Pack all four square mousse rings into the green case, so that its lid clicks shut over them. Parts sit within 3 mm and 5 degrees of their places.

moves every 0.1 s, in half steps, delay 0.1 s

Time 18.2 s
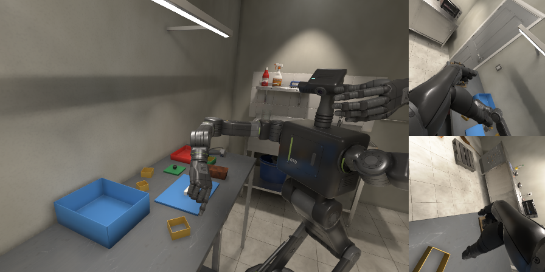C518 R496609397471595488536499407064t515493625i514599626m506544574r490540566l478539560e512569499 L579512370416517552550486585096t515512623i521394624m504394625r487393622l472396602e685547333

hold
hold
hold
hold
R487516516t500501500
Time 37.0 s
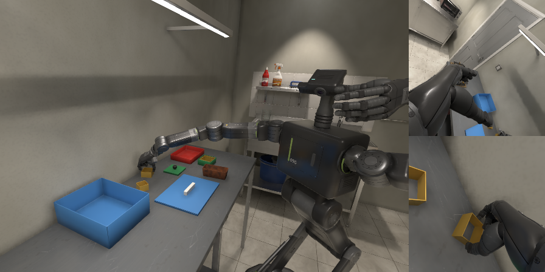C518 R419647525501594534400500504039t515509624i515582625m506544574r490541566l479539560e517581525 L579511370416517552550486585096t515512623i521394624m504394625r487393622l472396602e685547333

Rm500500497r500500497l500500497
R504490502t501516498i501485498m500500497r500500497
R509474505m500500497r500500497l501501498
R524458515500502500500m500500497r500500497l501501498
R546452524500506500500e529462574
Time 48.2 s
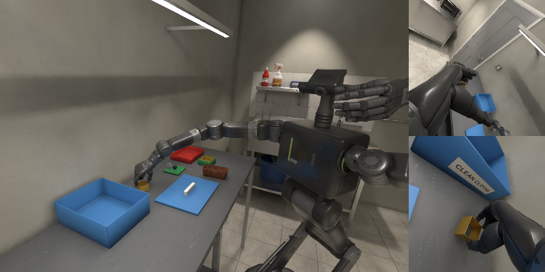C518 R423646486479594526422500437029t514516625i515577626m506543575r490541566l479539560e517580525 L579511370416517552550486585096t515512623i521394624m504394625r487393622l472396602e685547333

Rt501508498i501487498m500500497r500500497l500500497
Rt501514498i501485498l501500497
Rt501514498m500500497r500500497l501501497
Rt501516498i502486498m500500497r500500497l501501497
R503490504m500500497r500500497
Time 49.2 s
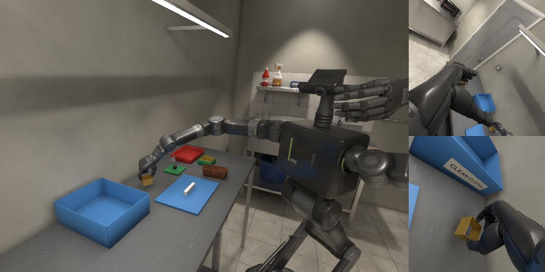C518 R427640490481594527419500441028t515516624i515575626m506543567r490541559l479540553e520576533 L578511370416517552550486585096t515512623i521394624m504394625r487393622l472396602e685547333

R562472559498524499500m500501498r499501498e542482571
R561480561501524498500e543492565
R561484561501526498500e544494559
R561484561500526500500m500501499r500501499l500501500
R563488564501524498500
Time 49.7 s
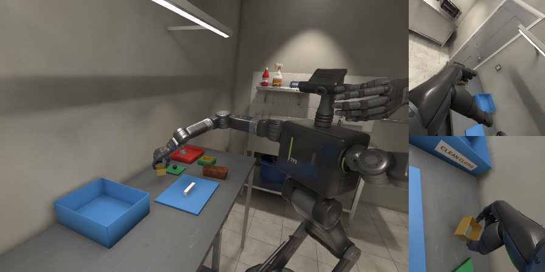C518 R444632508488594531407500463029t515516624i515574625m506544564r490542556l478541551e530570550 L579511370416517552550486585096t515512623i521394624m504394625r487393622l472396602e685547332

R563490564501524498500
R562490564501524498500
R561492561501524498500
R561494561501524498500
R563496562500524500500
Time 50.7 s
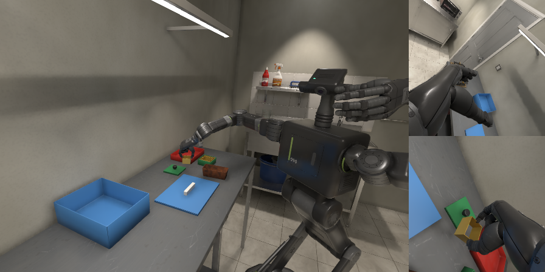C518 R478630542502594533400500506029t515516624i515574625m506545563r490543556l478542551e560571574 L579511370416517552550486585096t515512623i521394624m504394625r487393622l472396602e685547332

R558498562501524498500e565508522 Le502500501
R561502561501524498500e566506521
R561504561500524500500e567506519
R562506564500524500500e570504514
R560504563500524500500e569506511
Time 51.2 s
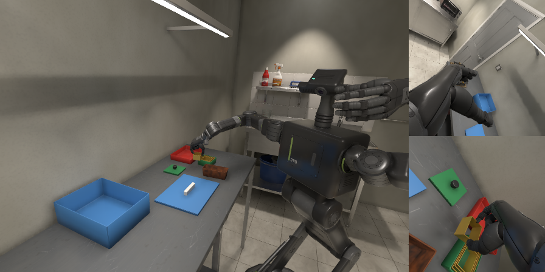C518 R495630558509594532404500527029t515516624i515574625m506545563r490543556l478542551e577573579 L579511370416517552550486585096t515512623i521394624m504394625r487393622l472396602e685547333

R560506558501524498500
R552508552501522498500
R540508541501516498500
R526508527501510498500
R517506515500506500500
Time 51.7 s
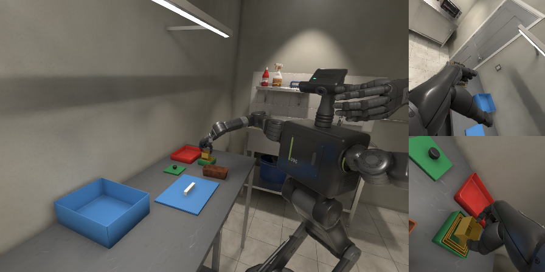C518 R508632572515594530410500544029t515516624i515574625m506545563r490543556l478542551e592574581 L579511370416517552550486585096t515512623i521394624m504394625r487393622l472396602e685547333

R506502505500504500500
R500498500
hold
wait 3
R497498496
hold
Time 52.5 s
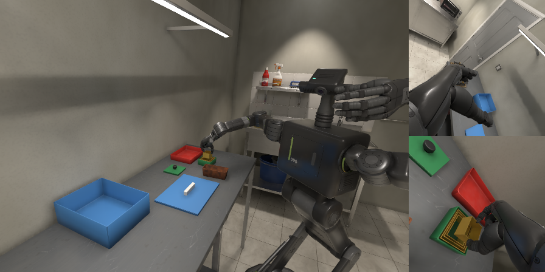C518 R510633573516594529411501546029t515516624i515574625m506545563r490543556l478542551e594573581 L579511370416517552550486585096t515512623i521394624m504394625r487393622l472396602e685546333

R497498496
hold
hold
R499510497500498500500
R497522496
R496528498500498500500
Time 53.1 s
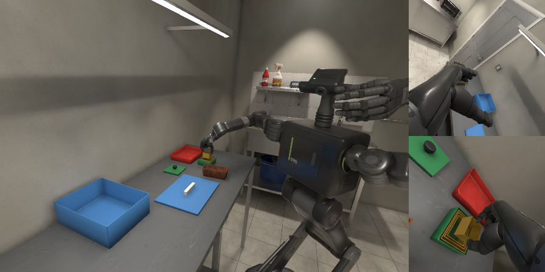C518 R510634573516594529411501546029t515516624i515574625m506545563r490543556l478542551e594573581 L579511370416517552550486585096t515512623i521394624m504394625r487393622l472396602e685547333

R496528498
R499526497e502508501
R499522497t500511499i502489498
R498514499t500504500i501496500
R498506499t500499500i500501500
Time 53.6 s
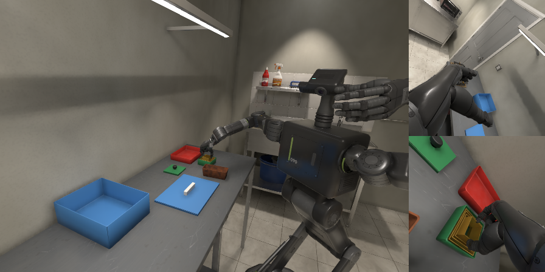C518 R509641573515594529411501545029t515516624i515574625m506545563r490543556l478542551e593574581 L579511370416517552550486585096t515512623i521394624m504394625r487393622l472396602e685547333

Rt500499500
Rt500499500i499502500
R499498497t500498500i500502500
Rt500496500i500506500m500499504r500499502l500499501
Rt500498500m500498507r500498506l500500503
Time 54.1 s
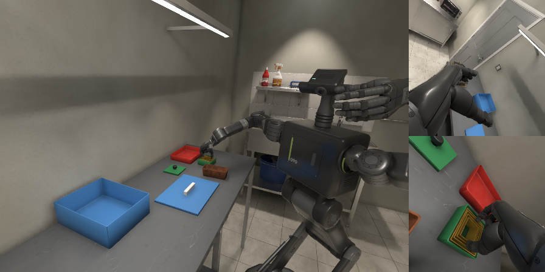C518 R509642573515594529411501545032t515514625i515577626m506545563r490543556l478542551e592574581 L579511370416517552550486585096t515512623i521394624m504394625r487393622l472396602e685547333

Rm500498507r500500505l500499503
Rm500500506r500499503l501498506
Rm500500504r500500502
Rr500500502l500500503
R499496497m500500502r500500502l500500502
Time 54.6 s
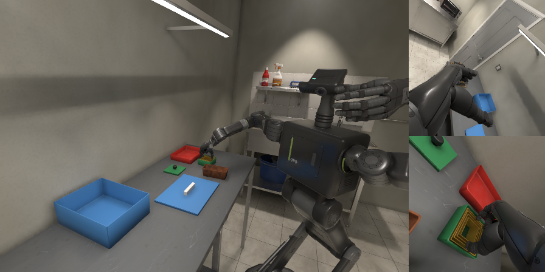C518 R509642573515594529411501545036t515511625i515582626m506543572r490541562l478539557e592574581 L579511370416517552550486585096t515512623i521394624m504394625r487393622l472396602e685547333

R499494497r500500502
R498490499r500500502
R498484499r500500502
R499480497r500499501
R499486497r500499501
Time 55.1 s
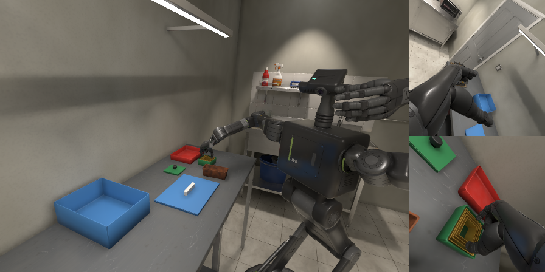C518 R509640573515594529411500545036t515511625i515582626m506543574r490541565l478539559e593574581 L579511370416517552550486585096t515512623i521394624m504394625r487393622l472396602e685547333

hold
R498498499
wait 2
R481488488t500504500i500495500
R463478476500498500500
R442476463t500504500i500495500
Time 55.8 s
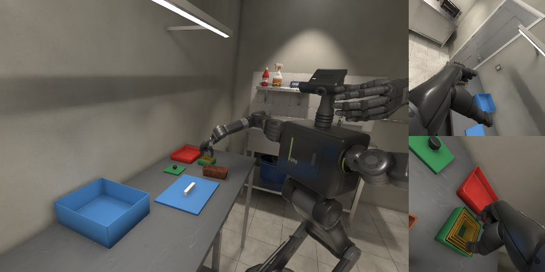C518 R509638572515594529411501545035t515512625i515581626m506543574r490540566l478539559e592574581 L579511370416517552550486585096t515512623i521394624m504394625r487393622l472396602e685547333

R432484458500496500500t500504500i500497500
R423490453t500501500i500497500
R423494453499496502500t501506499i501492499m500500498r500500499l501500499
R424496451t500501500i500498500m500501500r500501500l501500500
R426498452499496502500t500501500i500502500m500500501r500500501
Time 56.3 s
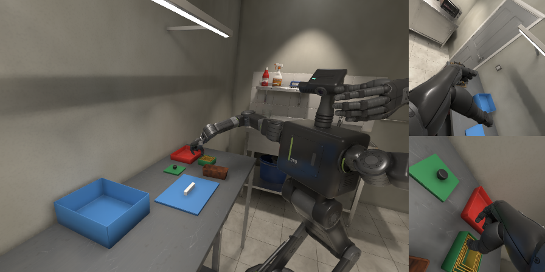C518 R491635562514595529409500542026t515518624i515573625m506543574r490540566l479539559e573573578 L579511370416517552550486585096t515512623i521394624m504394625r487393622l472396602e685547333

R425498454m500500501r500500501
R423500453500496500500
R423504453500496500500
R425506454501496503500
R432506458501496503500e437492461
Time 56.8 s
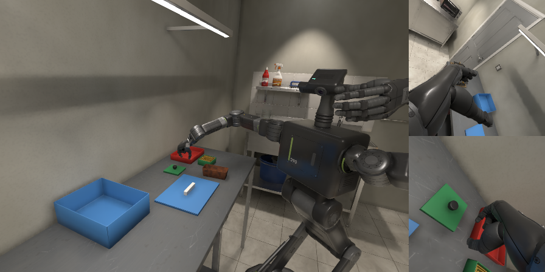C518 R474635552513595529408501540026t515519624i515575625m506543574r490540566l479539559e552572569 L579511370416517552550486585096t515512623i521394624m504394625r487393622l472396602e685547333

R444508464
R457506473
R475508483500498500500
R487504491
hold
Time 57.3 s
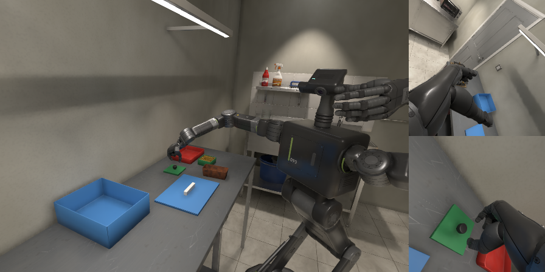C518 R459637542512595530407500538026t515519624i515575625m506543574r490540566l479539559e540571561 L579511370416517552550486585096t515512623i521394624m504394625r487393622l472396602e685547333

hold
hold
hold
R498524499
R497546501t500503500i500497500
R497554501498500499500t500509500i500491500
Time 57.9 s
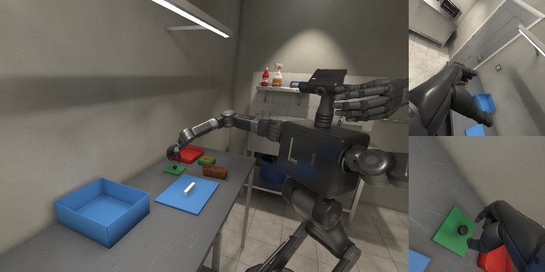C518 R458639542511595529407500537026t515519624i515575625m506543574r490540566l479539559e540571560 L579511370416517552550486585096t515512623i521394624m504394625r487393622l472396602e685547333

R498546499t500512500i500488500
R500528500t500506500i500493500
R500510500t500505499i501494499m500500499r500500499
Rt501512496i502488496m500500497r500500497l500500498
Rt501514496i502487496m500500497
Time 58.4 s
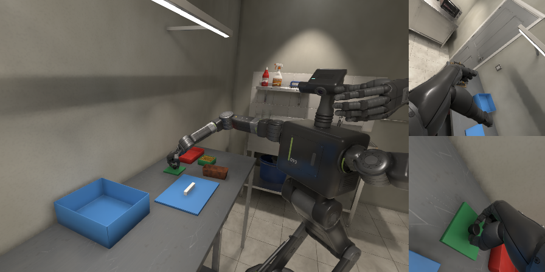C518 R458649543512595529407500537013t515527625i515566626m506543574r490540566l479539559e538573559 L579511370416517552550486585096t515512623i521394624m504394625r487393622l472396602e685547333

Rt501508498i501493498m500500497r500500497l501500497
Rm500500497r500500497
Rm500500497r500500497l501500498
R500490500m500500497r500500497l500500498
R504474502
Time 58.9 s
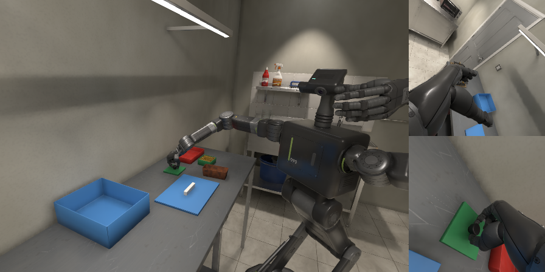C518 R458649543512595529407500537012t515528624i516566625m507544568r490540561l480539555e538573559 L579511370416517552550486585096t515512623i521394624m504394625r487393622l472396602e685547333

R518458509500502500500m500500497r500500497l500500498
R536448521
R554448530502504501500t501509497i501490497m500500497r500501498l500501498
R563456535500504500500t501511497i501488497m500501498
R568468538501504498500t501513496i502487496m500501498l500501499
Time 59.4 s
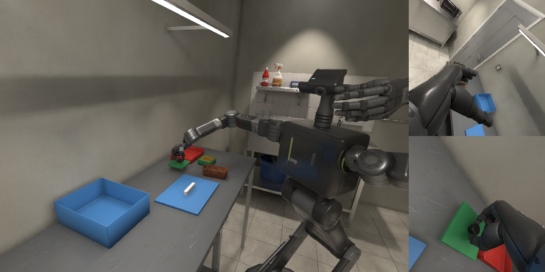C518 R466638548512595529408499539012t515528624i515565625m507544564r491540558l479540552e546572565 L579511370416517552550486585096t515512623i521394624m504394625r487393622l472396602e685547333

R567474539501504498500t501516496i502485496m500501499r499501499l500501499
R569480540500506500500t502517495i503483494
R571484541500506500500t502518495i503482494r500501499l500501499
R572488540501504498500r500502499e579512530 Le498500499
R573488542501504498500
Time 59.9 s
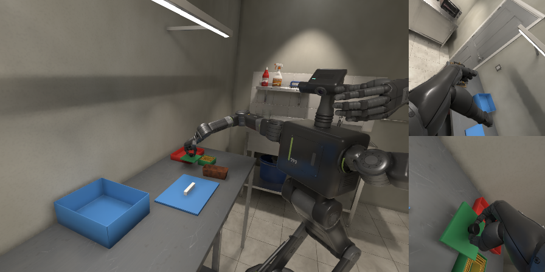C518 R485632559513595528410499543011t516528624i516565625m507545563r490542556l478542551e565572575 L579511370416517552550486585096t515512623i521394624m504394625r487393622l472396602e685547333

R571490541501504498500
R571494541501504498500
R568496538500504500500
R559496533500504500500e575508507
R545496526
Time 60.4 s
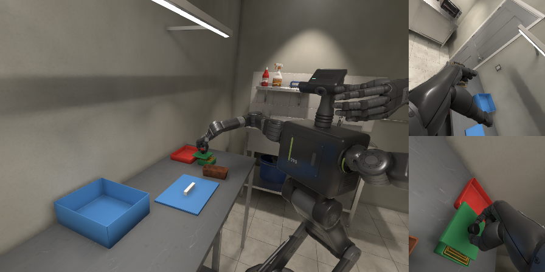C518 R504631570514595528411499546011t516528624i516565625m507545563r490543556l478542551e586574580 L579511370416517552550486585096t515512623i521394624m504394625r487393622l472396602e685547333

R531498518501502498500
R518498509501502498500
R505498503
hold
hold
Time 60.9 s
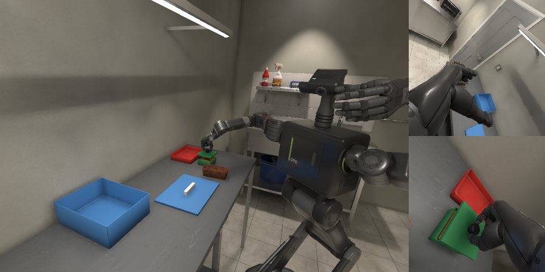C518 R510631573515595528412500547011t516528624i516565625m507545563r490543556l478542551e595575581 L579511370416517552550486585096t515512623i521394624m504394625r487393622l472396602e685547333

hold
R501510498
R501520498
R500526500
R498526499502498501500
R499524497
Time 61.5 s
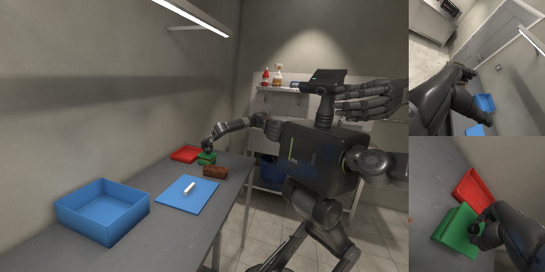C518 R510634573515595528412500547011t516528624i516565625m507545563r490543556l478542551e595575581 L579511370416517552550486585096t515512623i521394624m504394625r487393622l472396602e685547333

R499518497
R499516497
R499514497
R499508497
R498502499
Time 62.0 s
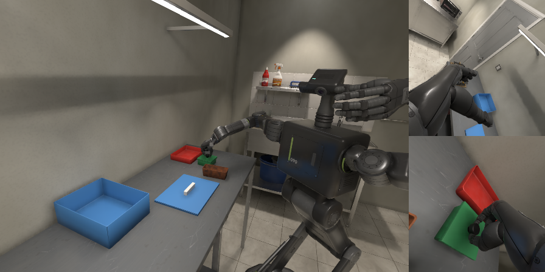C518 R510640573514595529412499547011t516529624i516565625m507545563r490543556l478542551e594574581 L579511370416517552550486585096t515512623i521394624m504394625r487393622l472396602e685547333

hold
hold
R499508497e502510501
R499514497e504508500
R498520499
R498524499
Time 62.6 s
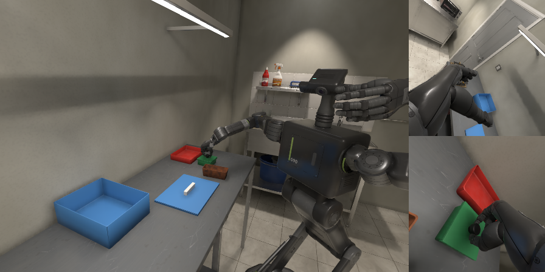C518 R510640573514595529412498547011t515529624i516565625m507545563r490543556l478542551e594575581 L579511370416517552550486585096t515512623i521394624m504394625r487393622l472396602e685547332

R500526500
R500528500
hold
R499528502
hold
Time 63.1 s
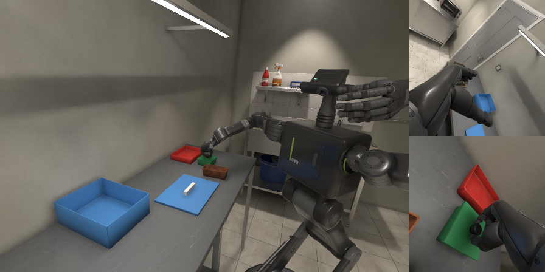C518 R510641573513595530412498547011t513529623i515565625m507545563r490543556l478542551e593575581 L580512369416517552550486585096t515512623i521394624m504394625r487393622l472396602e684546333

hold
R500514500
R502500501
R500494500
R500492500
R499492497t502518494
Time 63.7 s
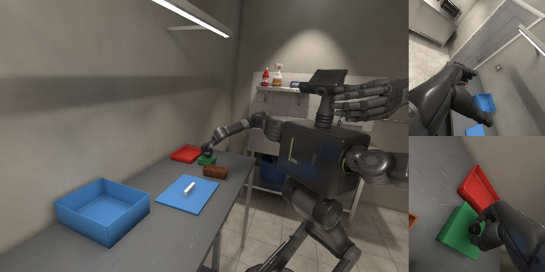C518 R510641573514595529412499547012t514528624i516565625m507545563r490543556l478542551e594575581 L579511370416517552550486585096t515512623i521394624m504394625r487393622l472396602e685546333

hold
hold
hold
R499496497
R499500497t500514496i501487496
R499502497t500505499i500495499
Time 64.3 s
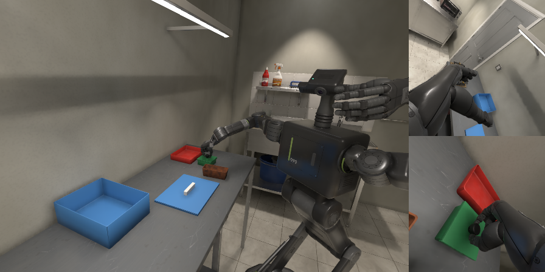C518 R510641573514595529412499547012t515528624i516565625m507545563r490543556l478542551e594575581 L579511370416517552550486585096t515512623i521394624m504394625r487393622l472396602e685547333

Rt500499500i500501500
Rt501499500i501501500
R500496500t501500500i501499500
R498474499t501500500i500499500
R499448497t500496500i500503500
R507422490t500490500i500510500m500499505r500499502l500499501e525504499
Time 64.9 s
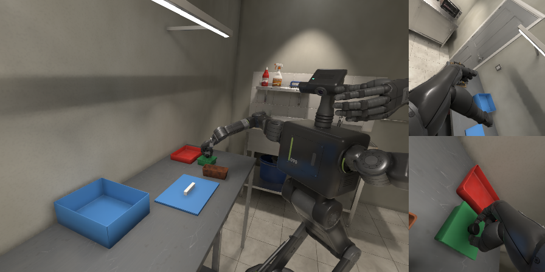C518 R510639574514595529412499547014t515526624i516567625m507545563r490543556l478542551e594575581 L579511370416517552550486585096t515512623i521394624m504394625r487393622l472396602e685547333

R515408483t500485500i500516500m500498507r500498506l501498505e525506499 Le500500500
R527410474t500487500i499513500m500499507r500499504l500498504e524504497
R536416465m500500506r500497504l501498504e523502499 Le499504497
R536432465r500498504l500499504
R528450472i500501500m500500503
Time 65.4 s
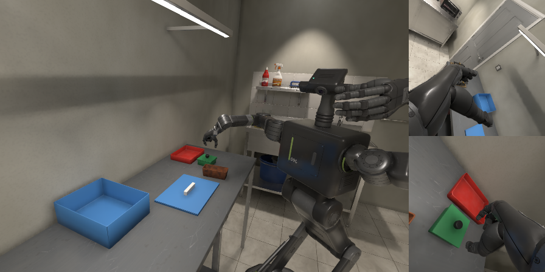C518 R514620570514595529412499547037t515511624i515583625m507543570r490541561l478540555e600575581 L579511370416517552550486585096t515512623i521394624m504394625r487393622l472396602e684547332

R515472483l500500503
Rr500501502
hold
hold
hold
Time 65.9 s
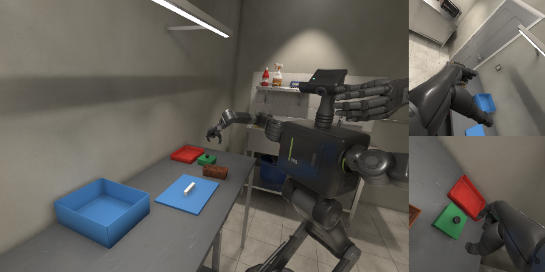C518 R520611565514595529412499547039t515509624i515584625m507543574r490540565l478539560e601575581 L579511370416517552550486585096t515512623i521394624m504394625r487393622l472396602e684547332

hold
hold
hold
hold
hold
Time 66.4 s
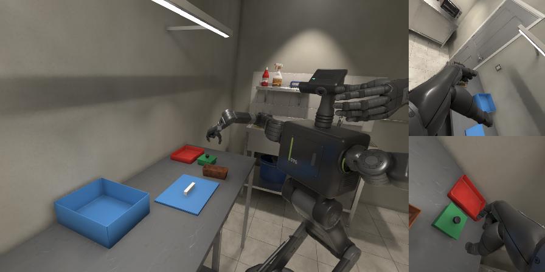C518 R520611565514595529412499547039t515509624i515584625m507543574r490540566l478539560e601575581 L579511370416517552550486585096t515512623i521394624m504394625r487393622l472396602e684547332

hold
hold
hold
hold
hold
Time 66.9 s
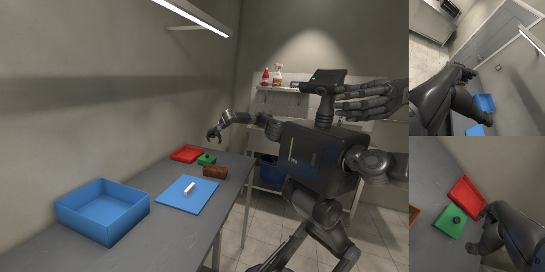C518 R520611565514595529412499547039t515509624i515584625m507543574r490540566l478539560e601575581 L579511370416517552550486585096t515512623i521394624m504394625r487393622l472396602e684547332

done
